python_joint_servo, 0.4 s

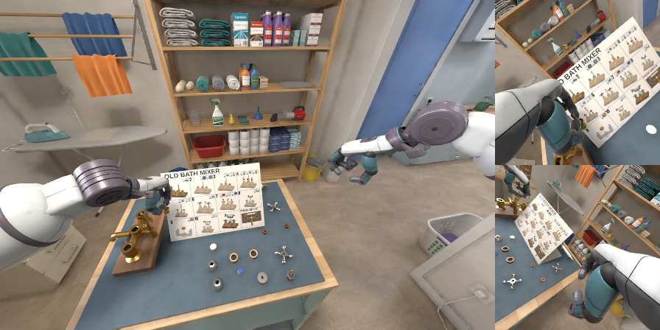R joints 99 96 -84 127 93 -58 2, 482 -416 344, 0 0 -100, 87 50 0, 14, tips 24 35 133, 26 83 135, 9 55 93. L joints 65 63 -61 130 49 -74 52, 567 208 231, 0 -1 -100, -98 21 0, 0, tips 24 -46 133, 28 -70 135, 9 -56 78. Torso joints 560. Base. Camera 126 -16 706, 79 -15 -59, -18 -98 0
right.servo_j([1.722, 1.673, -1.460, 2.219, 1.616, -1.009, 0.035])
right.gripper.move(0.014)
right.move_thumb(0.024, 0.035, 0.133)
right.move_index(0.026, 0.083, 0.135)
right.move_middle(0.009, 0.055, 0.093)
left.servo_j([1.134, 1.107, -1.066, 2.269, 0.858, -1.284, 0.908])
left.gripper.move(0.000)
left.move_thumb(0.024, -0.046, 0.133)
left.move_index(0.028, -0.070, 0.135)
left.move_middle(0.009, -0.056, 0.078)
torso.move(0.560)
base.move(0.000, 0.000, 0.000)

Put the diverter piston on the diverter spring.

right.servo_j([1.722, 1.673, -1.460, 2.219, 1.615, -1.010, 0.036])
right.move_thumb(0.024, 0.034, 0.133)
right.move_middle(0.009, 0.055, 0.092)
left.servo_j([1.150, 1.257, -0.993, 2.236, 0.960, -1.277, 0.907])
left.move_thumb(0.025, -0.051, 0.131)
left.move_index(0.028, -0.065, 0.133)
